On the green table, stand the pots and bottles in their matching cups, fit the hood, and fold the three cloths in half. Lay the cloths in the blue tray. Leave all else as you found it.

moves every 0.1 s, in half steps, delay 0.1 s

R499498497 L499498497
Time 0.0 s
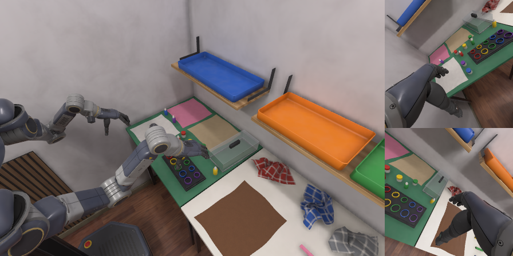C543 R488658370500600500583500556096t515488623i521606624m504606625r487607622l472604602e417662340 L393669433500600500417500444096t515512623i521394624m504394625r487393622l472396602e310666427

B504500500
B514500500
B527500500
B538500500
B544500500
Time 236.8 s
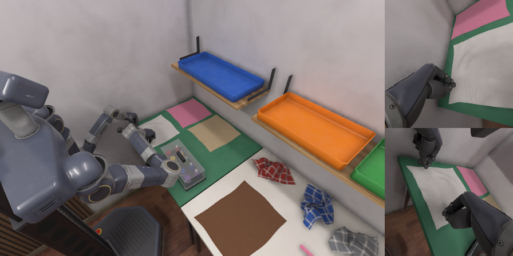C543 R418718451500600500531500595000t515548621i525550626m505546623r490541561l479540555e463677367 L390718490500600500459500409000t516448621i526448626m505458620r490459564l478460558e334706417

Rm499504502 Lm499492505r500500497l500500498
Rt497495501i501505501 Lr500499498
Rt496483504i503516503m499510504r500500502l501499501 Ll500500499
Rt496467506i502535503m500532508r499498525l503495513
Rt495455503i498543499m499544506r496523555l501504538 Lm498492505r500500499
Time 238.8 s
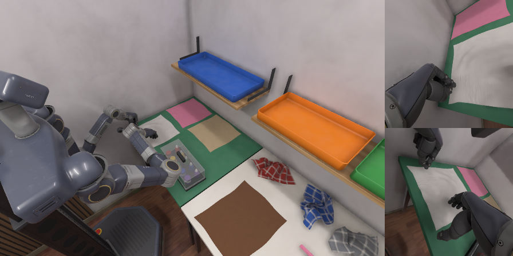C543 R419718452500600500529500596080t515499625i521595626m504593625r487594621l472594607e463676367 L390718490500600500459500409000t515452620i527449626m503453623r490459561l479460555e334706417

R500498509500494500500t500503500i500501500
R501500507500494500500t500499500i500501500
R499502506500494500500t500503500i500499500m500499500 Lm500497501
R501502507503494499500t500512500i500494500m500496499
R501502507502494501500t501520500i500490501m500494500
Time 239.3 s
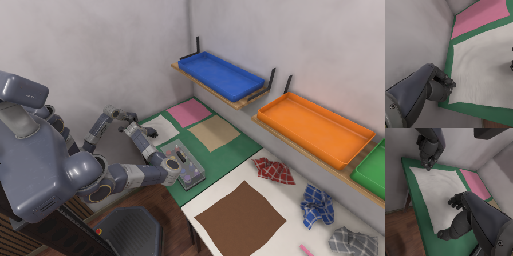C543 R419719454500600499523501597076t515502625i521593626m504592625r487592621l472594608e463675368 L390718490500600500459500409000t515452620i527449626m503453623r490459561l479460555e334706417

R500506504500494500500t500496500i500500499m500502500
R499510502i500504499 Li499501500
R497512501m500504500
R498510499
R501508498
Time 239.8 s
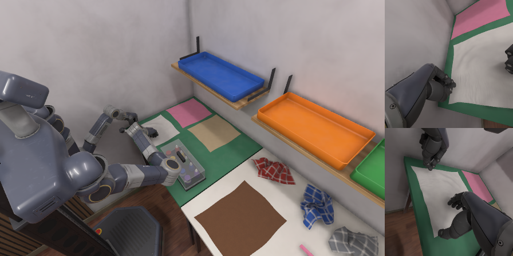C543 R419721456500600500520500598073t515503625i521591625m504592625r487592621l472594608e463676368 L390718490500600500459500409000t515452620i526448626m504453623r490459561l479460555e333706417

R501508498
R501508498
R499506497
R499506497
hold
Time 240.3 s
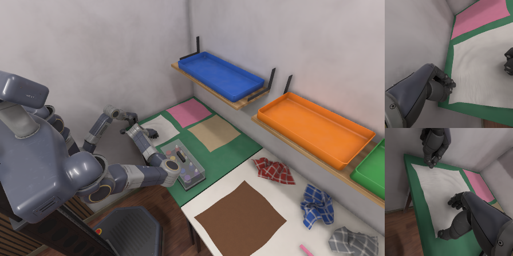C543 R419723456500600500520500598075t515502625i521592625m504592625r487592621l472594608e462677367 L390718490500600500459500409000t515452620i526448626m504453623r490459561l479460555e333706417

R499502497
hold
Lm499497502
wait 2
Rt500504499i500493500m500494500r500493500l501495502 Li499502499
Rt500510499i500489500m500488500r500489500l501489502
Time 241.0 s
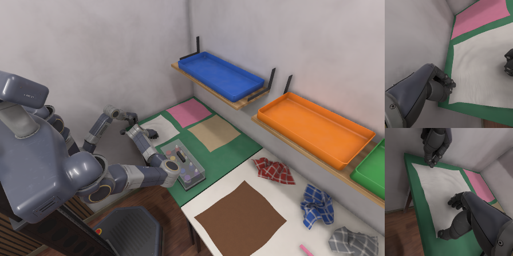C543 R419724456500600500520500598074t515502625i521591625m504592625r488592621l472594608e462677367 L390718490500600500459500409000t515452620i526449626m503452624r490459561l479460555e334706417

Rt500510500i500494500m500489500r500494500
Rt500505500i500495500m500495500r500495500l500496500
Ri500498500m501500500r500495500l500497499
Rt500505500i500496500m500499500r500494500l500497500
Rt500510500i500495500m500497500l500497500
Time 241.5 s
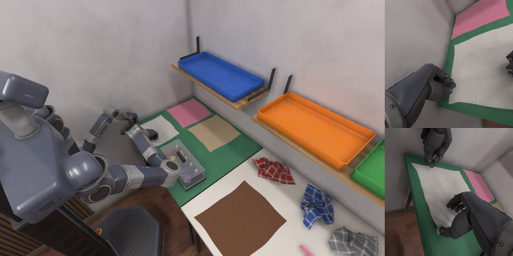C543 R419724456500600500520500598056t515511624i521581625m504584625r488580621l473581609e462677367 L390718490500600500459500409000t515452620i526449626m503452624r490459561l479460555e334706417

R500500500t500510500i500495500m500496500r500497500l500498500
Rt501508499i500495500m500495500r500497500l500497500
Rm500495500r500496500l500495500
Rt500502500i500497500m500495500r500495500l500495500
Rr500496500l500496500
